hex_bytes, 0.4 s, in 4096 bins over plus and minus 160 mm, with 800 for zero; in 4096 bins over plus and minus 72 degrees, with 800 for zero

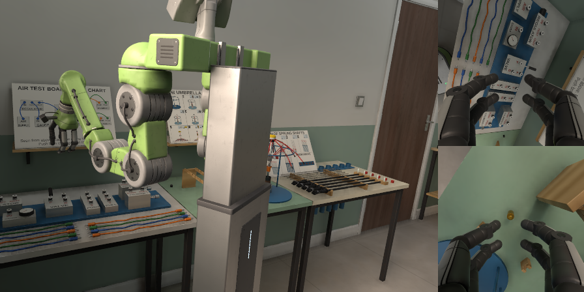R 105 567 1606, 1 100 0, -97 1 26, 31, tips 18 -23 147, 18 23 147, -18 23 146, -18 -23 147. L -557 314 1217, -28 93 24, -71 -37 60, 40, tips 18 28 147, 18 -28 146, -18 -28 147, -18 28 146. Base. Camera 639, 2 22 98, 100 -7 0

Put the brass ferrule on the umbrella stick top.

8038008167FF805808C24800800800800800800800800800800800800800800800800800800AEC800800800800800800800800800800800800800800800
